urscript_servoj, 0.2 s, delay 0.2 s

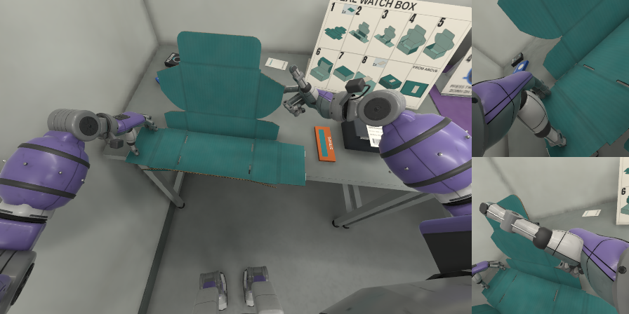R joints 20 49 -14 113 76 -45 45, 445 -149 1006, -2 84 -53, 99 -6 -12, 41, tips 123 19 41, 29 110 121, 5 40 64, -10 37 59. L joints 29 36 -17 94 46 -60 -11, 495 251 866, 2 0 -100, -90 43 -1, 86, tips 15 4 125, 21 -98 126, 4 -97 125, -12 -98 121. Torso joints 510. Base. Head -6 60. Camera 101 -7 1389, 50 -5 -87, -10 -99 0
servoj([0.3419, 0.8478, -0.2361, 1.9741, 1.3222, -0.7924, 0.7810]) # right
rq_move(146) # right
set_thumb([0.123, 0.019, 0.041]) # right
set_index([0.029, 0.110, 0.121]) # right
set_middle([0.005, 0.040, 0.064]) # right
set_ring([-0.010, 0.037, 0.059]) # right
servoj([0.5095, 0.6366, -0.2938, 1.6351, 0.7951, -1.0523, -0.1910]) # left
rq_move(26) # left
set_thumb([0.015, 0.004, 0.125]) # left
set_index([0.021, -0.098, 0.126]) # left
set_middle([0.004, -0.097, 0.125]) # left
set_ring([-0.012, -0.098, 0.121]) # left
set_torso([0.510])
set_base([0.000, 0.000, 0.0000])
set_head([-0.1007, 1.0500])

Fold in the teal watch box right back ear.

servoj([0.3669, 0.8379, -0.2461, 1.9510, 1.3242, -0.7987, 0.7723]) # right
set_thumb([0.123, 0.019, 0.042]) # right
set_index([0.029, 0.111, 0.121]) # right
servoj([0.5045, 0.6308, -0.2983, 1.6160, 0.7945, -1.0405, -0.2011]) # left
rq_move(65) # left
set_thumb([0.014, -0.002, 0.125]) # left
set_index([0.021, -0.097, 0.125]) # left
set_middle([0.003, -0.094, 0.126]) # left
set_ring([-0.012, -0.097, 0.121]) # left
